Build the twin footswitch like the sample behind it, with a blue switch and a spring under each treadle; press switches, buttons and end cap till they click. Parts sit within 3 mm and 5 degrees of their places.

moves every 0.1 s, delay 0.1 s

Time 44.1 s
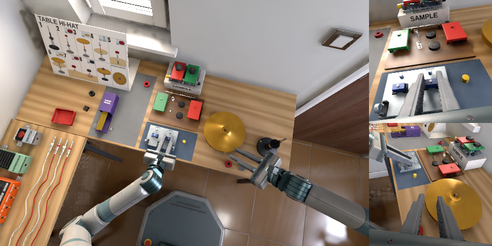C575 R557726279439560551564500577026e664660198 L488756303520559578597500475025e405729203

L499511498e502501503
L499504498e502501506
L499500498
L500496498
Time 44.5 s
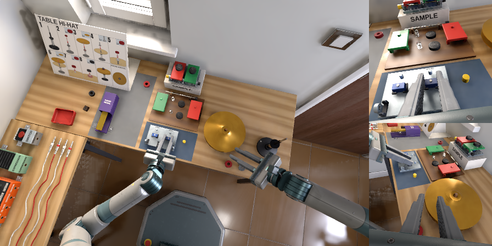C575 R557726280439560551564500577026e664660198 L488756303520558579597500475025e405729203

hold
L500495498
hold
hold
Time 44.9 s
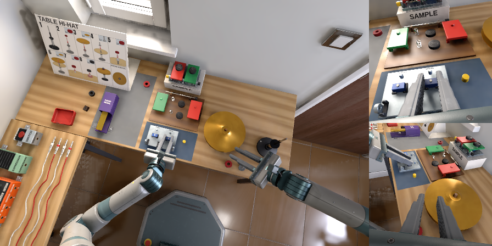C575 R557726280439560551564500577026e664660198 L488756303520561577597500475025e405729204

hold
hold
L499497500501500501510
L499498499501500501506
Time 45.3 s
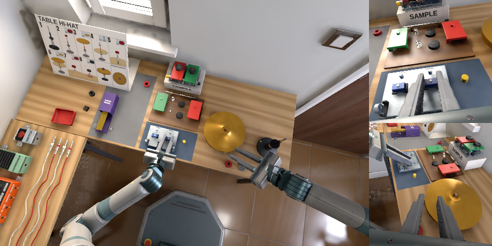C575 R557726280439560551564500577026e664660198 L488756303520561577597499475025e405729205

hold
hold
L499499499
L499489500
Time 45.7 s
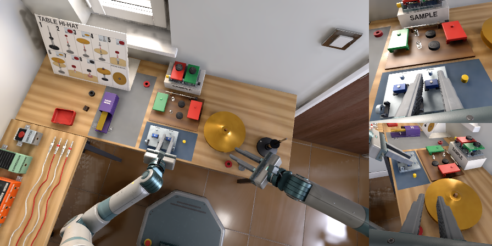C575 R557726280439560551564500577026e664660198 L488755303520561577597500475031e405729205

L499478502500501500500
L500470515500503500500
L502468531500505500491
L503474548501508500500e492487554
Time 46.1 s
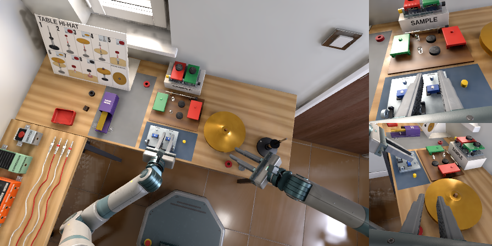C575 R557726280439560551564500577026e664660198 L488750304520561577597500474031e405728207

L503481560501511499500e489482559
L503489565501512499500e488478558
L503494565501512499500e489477556
L503502557501510499500e493480546
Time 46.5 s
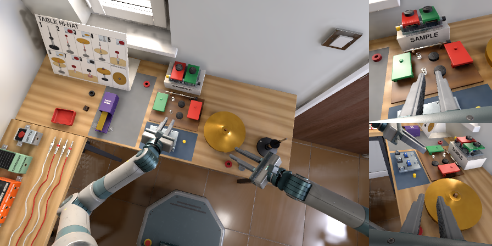C575 R557726280439560551564500577026e664660198 L490744320528560575594500465022e402724224

L502510546501508500500e497485534
L501517529
L500519515500503500500
L499515505
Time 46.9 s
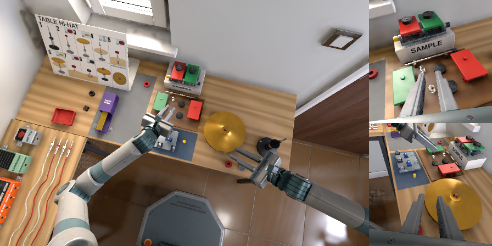C575 R557726280439560551564500577026e664660198 L491747337535560572590500456022e401719236

L499508501
hold
hold
hold
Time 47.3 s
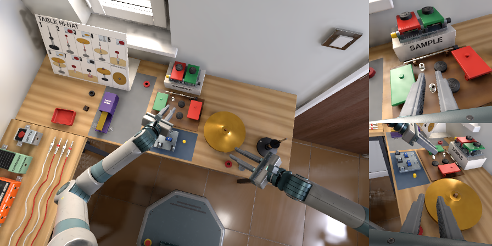C575 R557726280439560551564500577026e664660198 L491750337536560572590500456022e401719236

hold
L500504499
L500509499
L500515499
L500517499
L499516499
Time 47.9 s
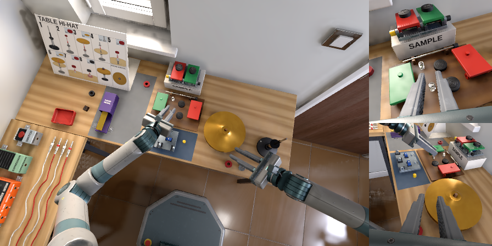C575 R557726280439560551564500577026e664660198 L491752337536560572590500456022e401719236

L499513499
L499508499
L499505499
hold
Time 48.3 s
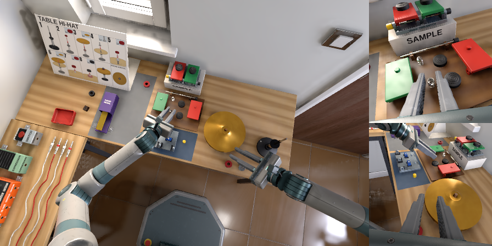C575 R557726280439560551564500577026e664660198 L491757337536560572590500456022e402720234

hold
hold
L500499499
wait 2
L500499499501500500478
hold
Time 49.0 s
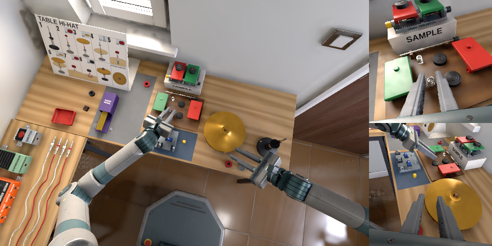C575 R557726280439560551564500577026e664660198 L491758337536560572590500456022e402720234

hold
hold
L499493499
L499481499e499498505
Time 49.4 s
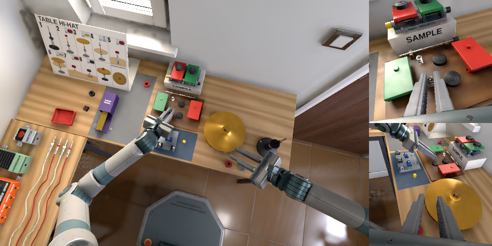C575 R557726280439560551564500577026e664660198 L491758337536559572590500456013e402720234

L499470490500499500500e497498501
L499464474500497500500e497502491
L499466455500495500500e498507477
L498474440500493500500e502514462
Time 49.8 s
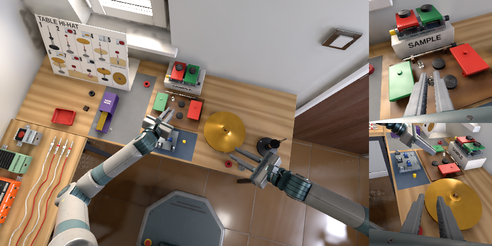C575 R557726280439560551564500577026e664660198 L491750333535559573590500457013e401720234

L498485435500492500500
L498497439500492499500
L499508452
L499517470500496500500
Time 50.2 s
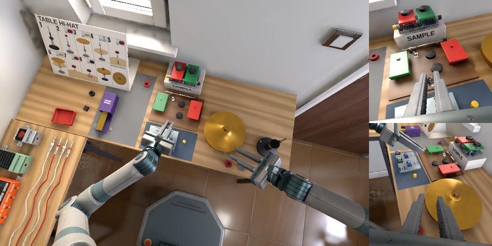C575 R557726280439560551564500577026e664660198 L490745315529559575593500464013e401724221

L499518485
hold
hold
L499502499
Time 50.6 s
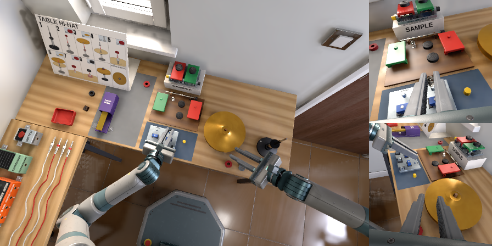C575 R557726280439560551564500577026e664660198 L490750310527559576594500466013e402726213

hold
hold
hold
L500503499
L500507499
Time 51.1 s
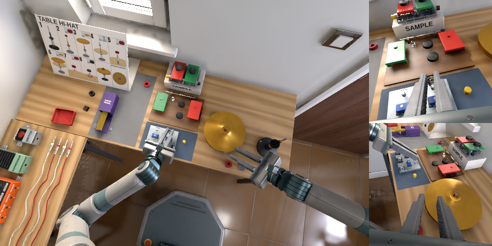C575 R557726280439560551564500577026e664660198 L490750310527560576594500466013e402726213

L500510499
L500510499
L500509499
L500509499e503502495
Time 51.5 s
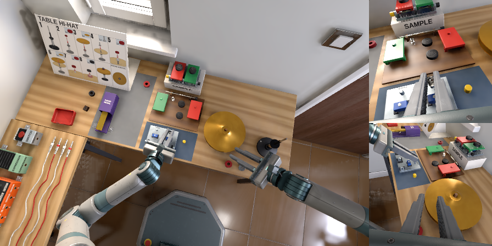C575 R557726280439560551564500577026e664660198 L490753309527559576594500466013e402727212

L499507499
L499506499
hold
hold
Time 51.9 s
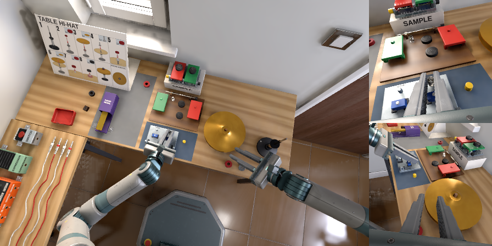C575 R557726280439560551564500577026e664660198 L490756309527559576594500466013e402727211

hold
hold
L500499499500500500510
L500499499500500500507
hold
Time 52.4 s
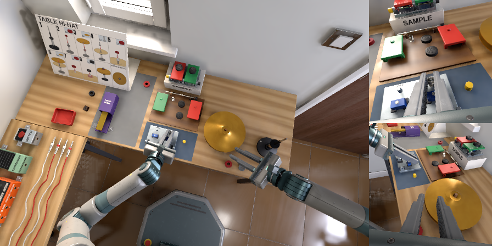C575 R557726280439560551564500577026e664660198 L490756309527560576594500466023e403727210

hold
L499497499
L499489499
L499479502
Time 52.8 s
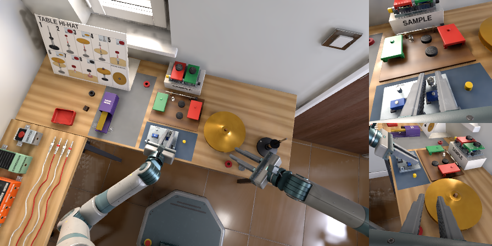C575 R557726280439560551564500577026e664660198 L490756309527560576594500466020e403727211

L500471515500499499500
L501469531500498499500e509498534
L502474548501497499500e516498543
L502480560501496500500e521498547
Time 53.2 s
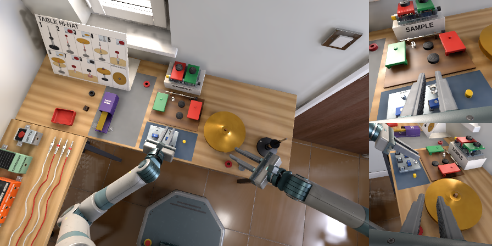C575 R557726280439560551564500577026e664660198 L490750311527559576594500467020e403726216

L502486566501496500500e524497549
L503489569501496500500
L502493568502496499500
L502497566502496499500
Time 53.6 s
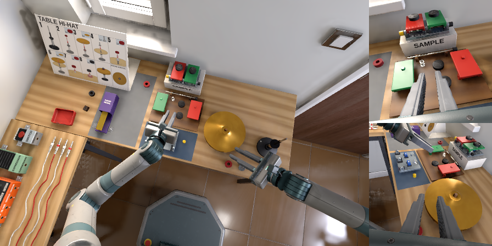C575 R557726280439560551564500577026e664660198 L492744332524559577596500471020e410726230

L502504557e523494534
L501510546501497500500
L500516529
L500518514
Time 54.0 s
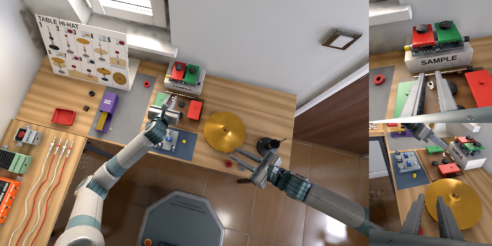C575 R557726280439560551564500577026e664660198 L493745351521558579597500474020e417724241

L500515504
hold
hold
hold
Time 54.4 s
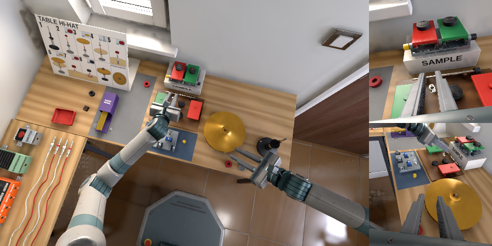C575 R557726280439560551564500577026e664660198 L493750354520557579597500475020e419724242

hold
hold
L499504499
L499509499
L499515499
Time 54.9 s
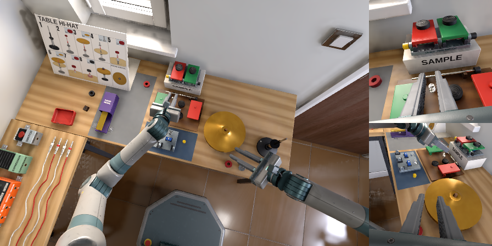C575 R557726280439560551564500577026e664660198 L493750354520557579597500475020e419724242

L499517499
L499515499
L499512500
L499508500
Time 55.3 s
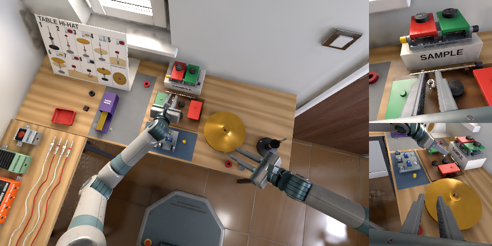C575 R557726280439560551564500577026e664660198 L493755354520557579597500475020e419725241

hold
hold
hold
hold
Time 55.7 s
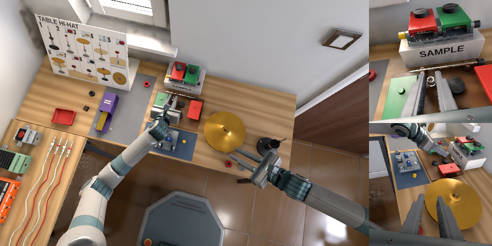C575 R557726280439560551564500577026e664660198 L493757355520557579597500475020e420725240

L500499499500500499480
hold
hold
hold
L499498500
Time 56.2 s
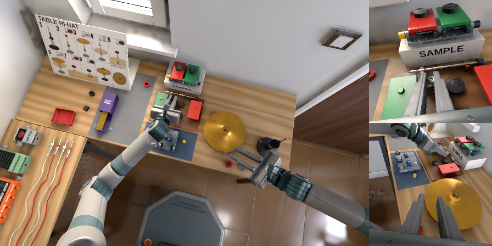C575 R557726280439560551564500577026e664660198 L493758354521557579597499475014e420725240

L499489499
L498478497e498497504
L493470486e490497498
L487467473e481498489
L480473457e471500476
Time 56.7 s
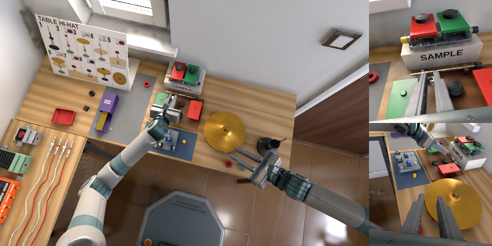C575 R557726280439560551564500577026e664660198 L493753354521557579597499475014e419725241

L475479446e466501465
L471486439e463500457
L470490436e462498453
L470493436e462496451
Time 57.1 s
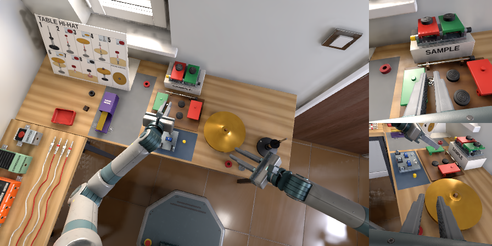C575 R557726280439560551564500577026e664660198 L486746340521557579597499475014e409725232

L472497438e465495451
L475503446e470494453
L480509455
L486515470
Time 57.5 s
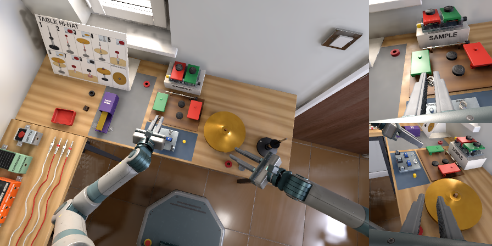C575 R557726280439560551564500577026e664660198 L477745321521557579597499475014e397723217

L492518483
L496514493
hold
hold
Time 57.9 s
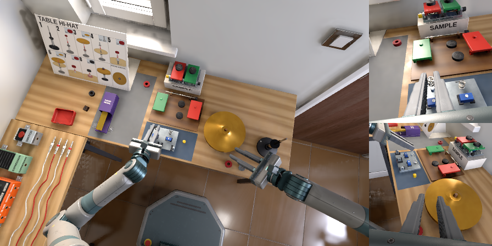C575 R557726280439560551564500577026e664660198 L474749314521557579597499475014e393722208

hold
hold
L500505499
L500509499500500501500
L500511499
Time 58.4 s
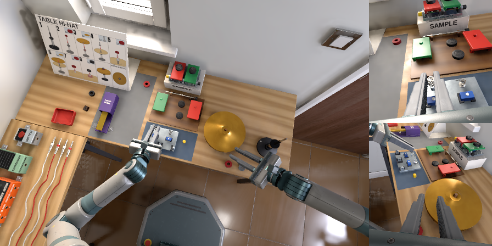C575 R557726280439560551564500577026e664660198 L473750314521557579597499475014e393722208

L500510499
L500509499
L499509499
L499507499
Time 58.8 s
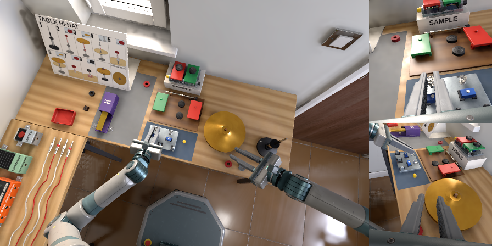C575 R557726280439560551564500577026e664660198 L474753314520557579597500475014e394723207

L499505499
hold
hold
L500500500
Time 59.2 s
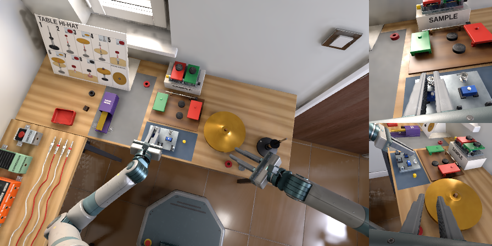C575 R557726280439560551564500577026e664660198 L473756313520557579597500475014e394723206

hold
hold
hold
L500499499500500500510
L500499499500500500506
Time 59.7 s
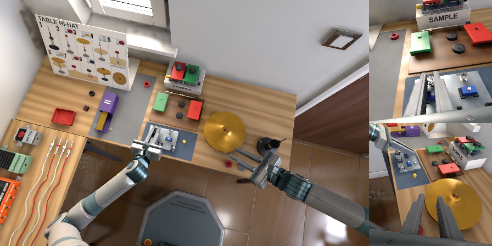C575 R557726280439560551564500577026e664660198 L474756314520557579597500475015e394723206

hold
hold
L499498499
L499489499
L501479501
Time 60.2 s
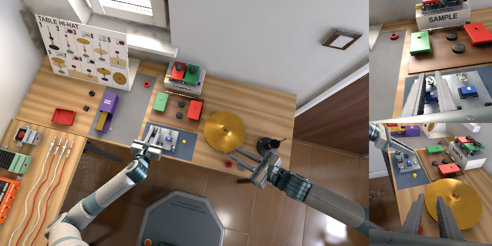C575 R557726280439560551564500577026e664660198 L474756314520558579597500475020e394723206

L510471511500502500500e503499522
L520469524500505500527e510500537
L532474537500508500500
L540480546500510500500
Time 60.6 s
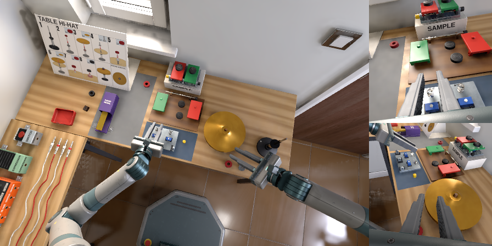C575 R557726280439560551564500577026e664660198 L477748317522557579596500473041e395723211

L544486551500511500500
L546490552500512499500
L545493552500512499500e526491559
L544497550500512499500e527491554
